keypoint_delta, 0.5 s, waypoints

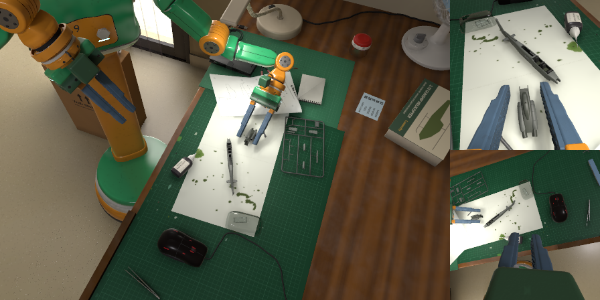R -171 531 407, 49 87 -11, -59 23 -78, 16. L 85 868 580, -41 56 -72, -87 0 50, 40. Camera 898, 2 85 53, 100 -2 0

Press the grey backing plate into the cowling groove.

R500500500 L497480493502505504502505504
